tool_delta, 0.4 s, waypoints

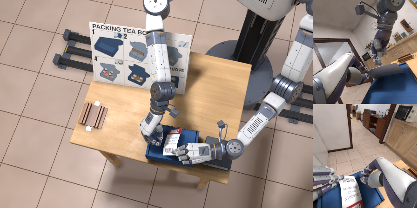R -64 1348 317, 28 87 -41, -83 0 -56, 0, tips 15 42 124, 24 51 125, 6 52 125, -10 41 61, -21 40 55. L 3 1349 273, -80 60 -3, 59 80 11, 0, tips 15 -40 124, 17 -50 125, 6 -45 63, -10 -42 56, -22 -42 51. Base. Camera 1478, -5 94 33, 100 5 0

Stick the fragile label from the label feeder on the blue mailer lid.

R500500500500500500501t500503499i499498499m500499500r500500500l501499501 L496524510500500500500t501488496i502511496m500500500r500501501l500500500 B500500500
